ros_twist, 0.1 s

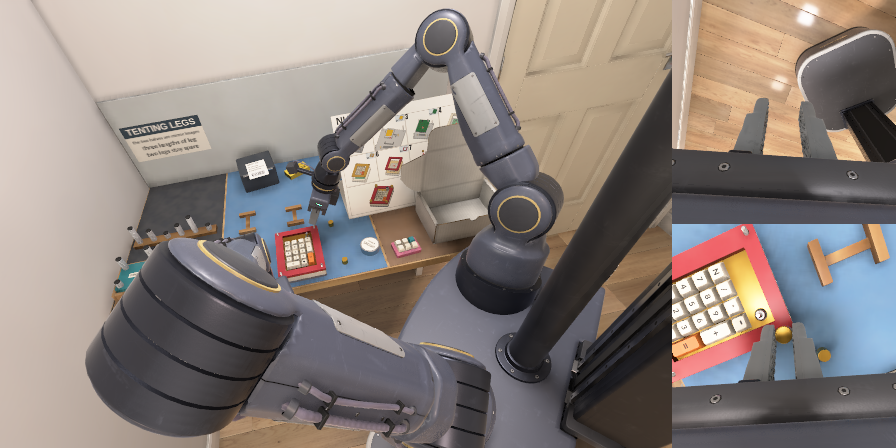R 539 -123 931, 31 16 -94, 46 -89 0, 14. L 382 201 975, 0 0 -100, -50 -87 0, 27. Base. Camera 49 366 1590, 45 -54 -71, -82 -56 -10

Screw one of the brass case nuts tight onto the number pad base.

right_twist: {linear: {x: 0.002, y: 0.003, z: -0.040}, angular: {x: 0.00, y: 0.00, z: 0.00}}
right_gripper: {position: 0.007}
left_twist: {linear: {x: 0.000, y: 0.003, z: -0.001}, angular: {x: 0.00, y: 0.00, z: 0.00}}
left_gripper: {position: 0.027}
cmd_vel: {linear: {x: 0.000, y: 0.000}, angular: {z: 0.00}}
